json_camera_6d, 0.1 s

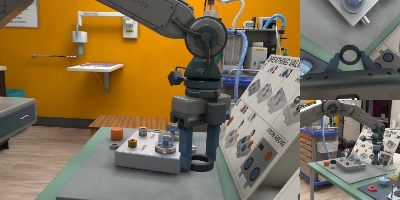R 93 110 544, -2 98 19, 81 -9 57, 56. Base. Camera 290, 3 -98 -20
{"arm": {"position": [0.093, 0.110, 0.544], "rotation": [-0.579, -0.168, 0.797, 0.815, -0.092, 0.573], "gripper": 0.056}, "base": [0.000, 0.000, 0.000]}

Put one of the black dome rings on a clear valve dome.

{"arm": {"position": [0.076, 0.074, 0.570], "rotation": [-0.808, -0.134, 0.573, 0.588, -0.142, 0.796], "gripper": 0.046}, "base": [0.000, 0.000, 0.000]}
